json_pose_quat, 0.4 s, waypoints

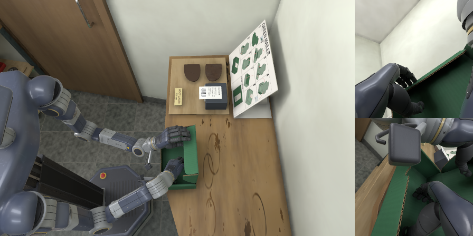R 507 -32 877, 23 -6 -97, 34 94 3, 73, tips 13 2 124, 20 90 125, 4 90 125, -13 91 121, -28 92 108. L 572 55 1042, 99 -8 -12, -12 1 -99, 47, tips 15 -15 125, 21 -77 125, 4 -77 125, -12 -78 121, -27 -80 109. Base. Camera 564 -339 2022, -2 46 -89, 99 -11 -8
{"right": {"position": [0.507, -0.032, 0.877], "rotation": [0.120, 0.173, 0.978, -0.008], "gripper": 0.073, "thumb": [0.013, 0.002, 0.124], "index": [0.020, 0.090, 0.125], "middle": [0.004, 0.090, 0.125], "ring": [-0.013, 0.091, 0.121], "little": [-0.028, 0.092, 0.108]}, "left": {"position": [0.572, 0.055, 1.042], "rotation": [0.450, -0.509, 0.549, -0.486], "gripper": 0.047, "thumb": [0.015, -0.015, 0.125], "index": [0.021, -0.077, 0.125], "middle": [0.004, -0.077, 0.125], "ring": [-0.012, -0.078, 0.121], "little": [-0.027, -0.080, 0.109]}, "base": [0.000, 0.000, 0.000]}

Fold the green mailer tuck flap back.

{"right": {"position": [0.500, -0.033, 0.859], "rotation": [0.106, 0.166, 0.980, -0.002], "gripper": 0.070, "thumb": [0.015, 0.004, 0.124], "index": [0.021, 0.089, 0.126], "little": [-0.028, 0.093, 0.108]}, "left": {"position": [0.574, 0.056, 1.033], "rotation": [0.442, -0.515, 0.556, -0.480], "gripper": 0.033, "index": [0.021, -0.075, 0.125], "middle": [0.003, -0.073, 0.124]}}
